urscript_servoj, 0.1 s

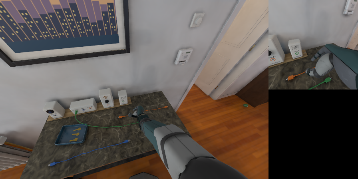R joints -88 29 117 -18 55, 46 609 153, -48 44 -76, 68 73 -1, 20, tips 15 22 124, 15 72 126, 6 44 74. Torso joints 575. Base. Head 75 45. Camera -40 252 769, 18 68 -71, 97 -26 0
servoj([-1.5329, 0.5116, 2.0351, -0.3133, 0.9585])
rq_move(201)
set_thumb([0.015, 0.022, 0.124])
set_index([0.015, 0.072, 0.126])
set_middle([0.006, 0.044, 0.074])
set_torso([0.575])
set_base([0.000, 0.000, 0.0000])
set_head([1.3077, 0.7865])

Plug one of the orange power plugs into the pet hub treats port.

servoj([-1.5337, 0.5125, 2.0343, -0.3132, 0.9595])
rq_move(200)
set_base([0.024, 0.001, 0.0544])
